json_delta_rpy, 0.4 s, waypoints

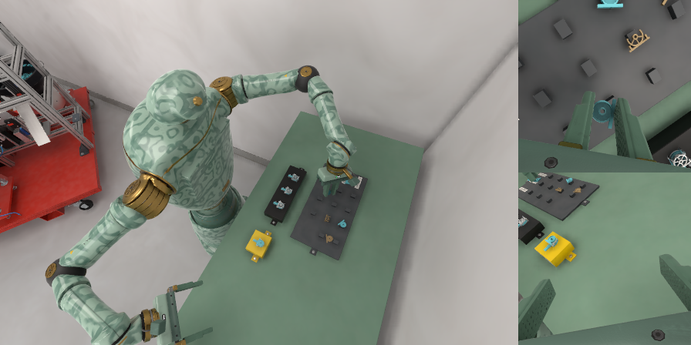R 350 -424 171, 58 60 -55, 69 -72 -5, 110. L 571 103 76, 5 -26 -96, -75 -65 13, 22. Base. Camera 565 -361 916, -29 45 -85, 91 42 -8

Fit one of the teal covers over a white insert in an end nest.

{"right": {"position": {"x": 0.2, "y": -0.1, "z": -0.1}, "rotation": {"roll": -0.1, "pitch": 0.0, "yaw": 0.0}}, "left": {"position": {"x": -83.9, "y": 35.7, "z": 10.7}, "rotation": {"roll": -9.5, "pitch": -12.9, "yaw": -23.7}, "grip": 0.00}, "base": {"forward": -0.1, "left": 0.0, "turn_left": 0.0}}
